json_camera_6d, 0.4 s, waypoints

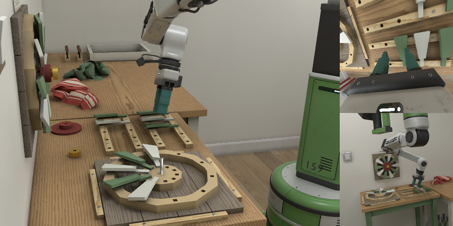R -30 -11 1238, -20 98 4, -27 -9 96, 44. Base. Camera 483, 2 -94 -33
{"arm": {"position": [-0.030, -0.011, 1.238], "rotation": [-0.942, -0.178, -0.285, -0.273, -0.089, 0.958], "gripper": 0.044}, "base": [0.000, 0.000, 0.000]}

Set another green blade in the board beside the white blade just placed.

{"arm": {"position": [-0.030, 0.003, 1.250], "rotation": [-0.945, -0.182, -0.271, -0.258, -0.090, 0.962], "gripper": 0.044}, "base": [0.000, 0.000, -0.001]}
